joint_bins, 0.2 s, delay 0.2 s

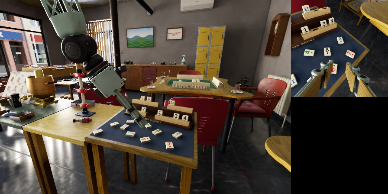R joints 31 47 117 -133 21 -30, 711 -515 120, 29 -49 -82, -79 -61 8, 41. Torso joints 150. Base. Camera 238 -716 370, 90 33 -29, 34 -94 -1

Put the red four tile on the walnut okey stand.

127 140 134 106 159 157 59 128 128 128 128
